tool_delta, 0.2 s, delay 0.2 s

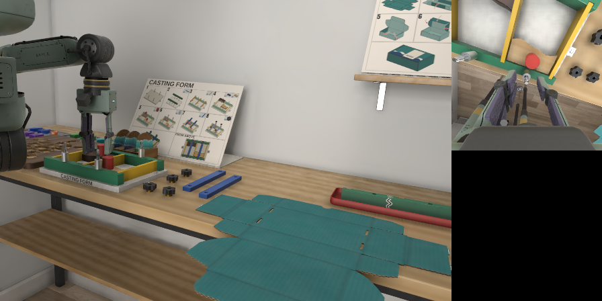R -321 218 946, 0 100 -1, 99 0 -13, 39. Base. Camera 1173, 1 22 98, 100 -6 0

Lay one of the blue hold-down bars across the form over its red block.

R517545467501500504500 B500500500
